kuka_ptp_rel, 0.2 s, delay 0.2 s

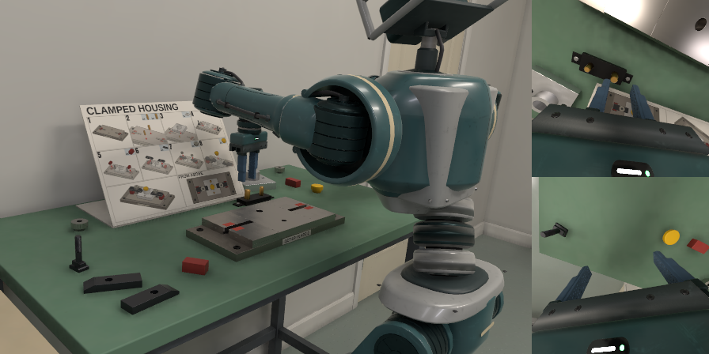R joints 105 83 -99 119 -86 94 -91, 362 -374 131, 0 0 -100, 80 60 1, 110. L joints 95 2 -101 66 -80 83 -109, 515 -30 84, -1 0 -100, -16 99 0, 36. Torso joints 379. Base. Camera -401 874 431, 66 -71 -26, -72 -69 7

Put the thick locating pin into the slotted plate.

R: PTP_REL {A1 -0.01, A2 0.02, A3 -0.01, A4 -0.04, A5 0.00, A6 -0.02, A7 -0.06}
L: PTP_REL {A1 -0.13, A2 -0.47, A3 -0.06, A4 -0.74, A5 0.11, A6 0.24, A7 0.27}
